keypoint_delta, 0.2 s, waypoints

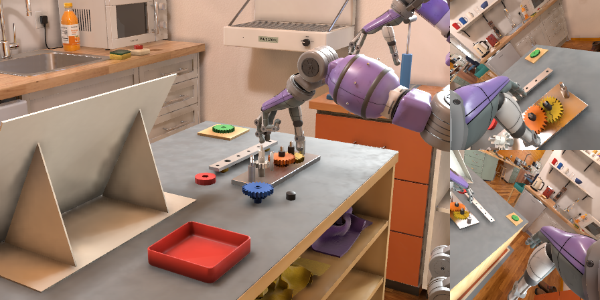R 402 274 1619, 0 100 0, -94 0 34, 96, tips 15 -12 123, 21 106 124, 4 106 125, -13 107 122. L 129 415 1344, 0 100 0, 74 0 -68, 86, tips 15 4 124, 24 -97 125, 6 -97 125, -10 -40 66. Base. Camera 489, 0 31 95, 100 1 0

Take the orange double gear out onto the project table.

R500500500 L500509500493500506507500494t500495500i500505500m500505500r500500500 B500500500
